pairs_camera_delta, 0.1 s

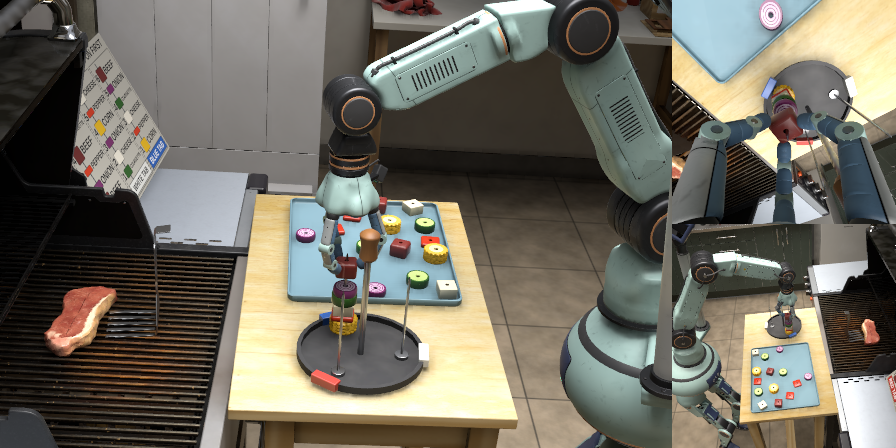R 14 54 1481, -3 90 44, 44 41 -80, 35, tips 0 -26 146, 22 13 146, -22 13 146. Base. Camera 1832, 6 -88 -47

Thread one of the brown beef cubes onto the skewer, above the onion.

position x=-1 y=+15 z=+8 rotation rx=+0.0 ry=+0.0 rz=+0.1 grip=-15 thumb thumb_x=+0 thumb_y=+6 thumb_z=-2 index index_x=-8 index_y=-4 index_z=-3 middle middle_x=+8 middle_y=-5 middle_z=-3 | base forward=+0 left=+0 turn_left=+0.0
